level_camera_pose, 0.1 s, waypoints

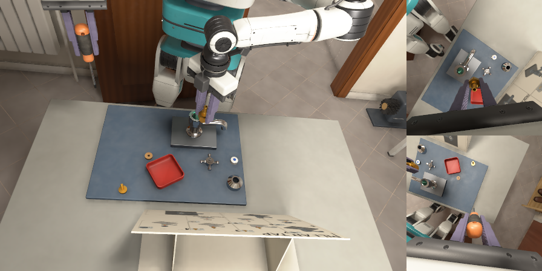R -233 501 621, 0 100 0, -97 0 -23, 32. L 81 626 546, 0 100 1, 68 1 -73, 29. Base. Camera 811, 10 79 60, 99 -12 0
R442625405500600500403500477032 L520656386500600501568501427029 B500500500

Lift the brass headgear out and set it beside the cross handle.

R442625405500600500403500476000 L523656377500600500504500400000
